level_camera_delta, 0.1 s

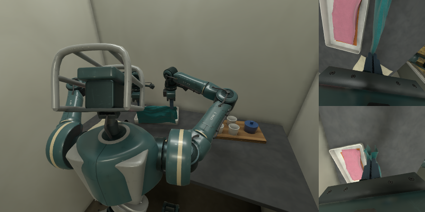R 47 454 794, 1 100 7, -10 7 -99, 2. L -144 456 811, 1 100 8, -11 8 -99, 2. Base. Camera 635, -3 49 87, 100 6 0

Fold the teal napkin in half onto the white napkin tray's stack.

R503498537507500500498 L503497538507500500498
